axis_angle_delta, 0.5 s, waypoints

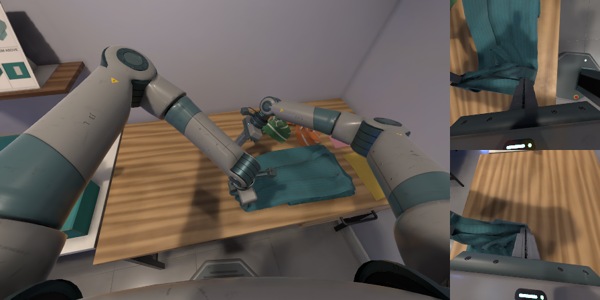R 636 -67 936, -13 56 -82, 99 2 -14, 3. L 414 -86 939, 18 -8 -98, -96 -25 -15, 3. Base. Head -3 52. Camera 132 -7 1582, 61 -3 -79, -5 -100 0

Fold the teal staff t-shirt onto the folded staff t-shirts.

right position: 0.0 -0.1 0.1; rotation: 0.99 -0.13 -0.02 1.0; gripper: 0.1
left position: 0.0 -0.1 0.1; rotation: 0.98 -0.21 -0.03 0.6; gripper: 0.1
base: 0.0 0.0 0.0
